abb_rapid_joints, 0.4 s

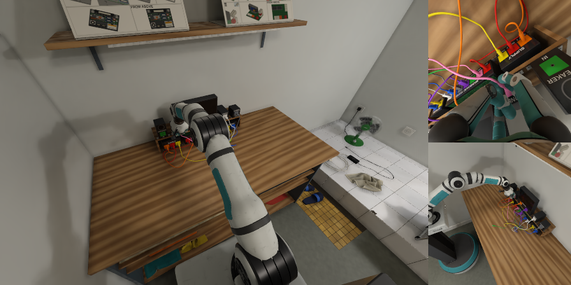R joints -2 55 60 -1 42 3, 856 21 153, 39 0 -92, 92 -1 39, 25, tips 0 28 99, 8 -2 146, 11 12 147, -11 13 147, -10 -1 148. Torso joints 683. Base. Camera 20 153 835, 67 -30 -68, -41 -91 0
MoveAbsJ [-1.7,55.1,59.5,-0.9,42.3,2.7], vmax, fine, tool0;
g_MoveTo 25.5;
Set_thumb [0.0,28.0,99.0];
Set_index [8.1,-2.3,146.3];
Set_middle [11.3,12.4,146.9];
Set_ring [-11.2,13.4,147.4];
Set_little [-9.6,-0.8,147.8];
Set_torso [683.0];
Set_base [0.0,0.0,0.0];

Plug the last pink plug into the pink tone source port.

MoveAbsJ [-1.6,55.7,58.5,-0.9,42.7,2.7], vmax, fine, tool0;
g_MoveTo 10.5;
Set_thumb [0.0,27.9,99.1];
Set_index [2.4,-0.1,142.8];
Set_middle [1.3,7.5,142.0];
Set_ring [-2.0,9.3,142.9];
Set_little [-2.2,3.0,143.4];
Set_base [0.0,-0.1,0.0];
